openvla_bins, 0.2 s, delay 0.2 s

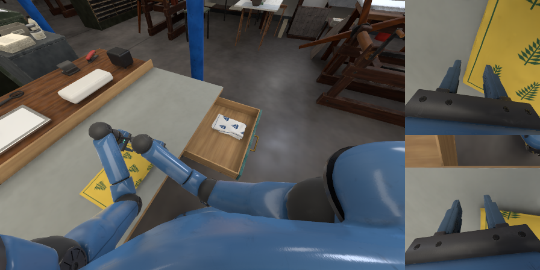R -209 105 724, 9 32 94, -28 92 -29, 44. L -394 59 755, 8 33 94, -28 91 -30, 44. Base. Head -11 55. Camera 1542, 0 -57 -82

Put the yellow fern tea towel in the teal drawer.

111 130 134 117 128 134 119 113 125 137 116 128 136 111 128 128 128 128 128
